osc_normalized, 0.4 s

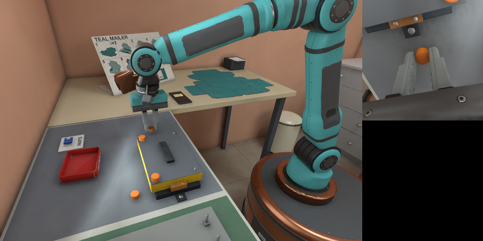R 695 359 42, -1 0 -100, 78 63 -1, 19. Base. Camera 415 875 395, 28 -83 -49, -94 -33 2

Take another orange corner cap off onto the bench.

[0.003, -0.002, -0.084, 0.000, 0.000, 0.000, 1.00, 0.000, 0.000, 0.000]
